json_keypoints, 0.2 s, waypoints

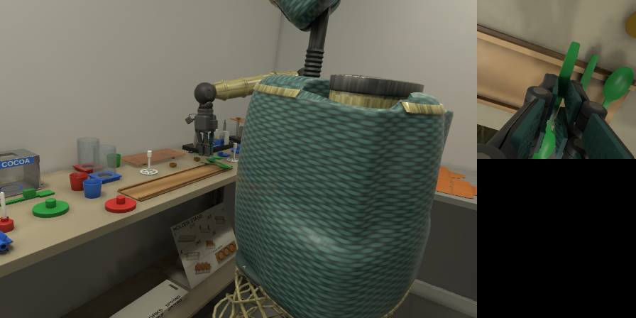R 567 -59 76, -11 -3 -99, 35 -94 -1, 10. Base. Camera -469 664 404, 73 -63 -26, -63 -77 10
{"arm": {"points": [580.1, -55.8, 195.4, 562.1, -45.3, 76.3, 572.5, -73.4, 76.0]}, "base": [0.0, 0.0, 0.000]}

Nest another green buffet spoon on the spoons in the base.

{"arm": {"points": [613.2, -78.3, 239.3, 594.7, -68.8, 120.4, 607.7, -91.5, 119.4]}}
